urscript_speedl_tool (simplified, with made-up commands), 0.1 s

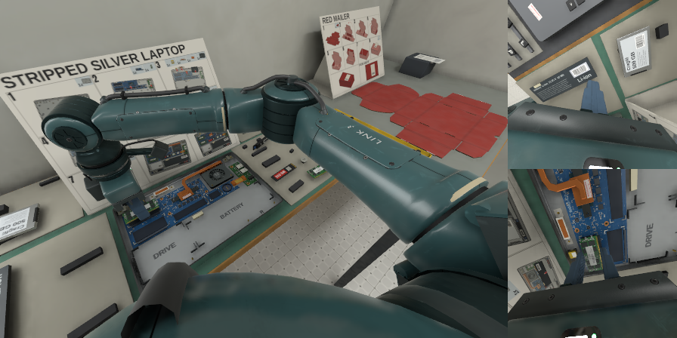R -244 366 240, 0 100 0, 62 0 -79, 29. L -462 293 113, 0 100 0, 4 0 100, 0. Base. Head -20 46. Camera 403, 0 72 70, 100 0 0

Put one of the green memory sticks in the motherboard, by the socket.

right: speedl(in_tool([0.000, 0.000, 0.024, 0.00, 0.00, 0.00]), a=5)
right: rq_move(213)
left: speedl(in_tool([0.000, 0.000, 0.000, 0.00, 0.00, 0.00]), a=5)
left: rq_move(254)
set_base([0.000, 0.000, 0.00])
set_head([0.00, 0.00])
